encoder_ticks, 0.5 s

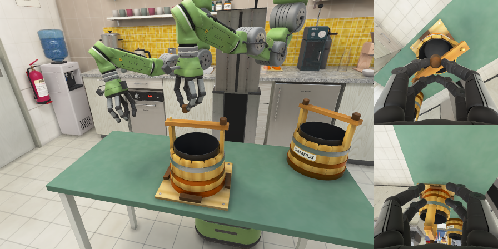R joints 40 -3 79 35 87 -155 -145, 467 -419 1043, 13 31 -94, -99 3 -13, 40, tips 19 -28 146, 18 28 147, -18 28 146, -18 -28 146. L joints -36 37 62 13 121 146 -153, 533 -136 1136, 0 0 -100, -65 -76 0, 18, tips 18 16 146, 18 -18 146, -18 -6 142, -18 5 142. Torso joints 793. Base. Camera 1164 20 1370, -87 -23 -43, -24 97 -4
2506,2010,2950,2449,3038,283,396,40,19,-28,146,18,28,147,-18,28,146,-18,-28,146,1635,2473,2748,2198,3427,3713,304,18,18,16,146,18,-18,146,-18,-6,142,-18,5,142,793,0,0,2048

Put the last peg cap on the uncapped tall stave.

2504,2010,2949,2449,3037,284,397,40,19,-27,146,18,28,147,-18,28,146,-18,-28,146,1548,2470,2708,2241,3436,3706,397,3,18,1,140,18,5,136,-18,4,138,-18,-4,137,793,0,0,2048
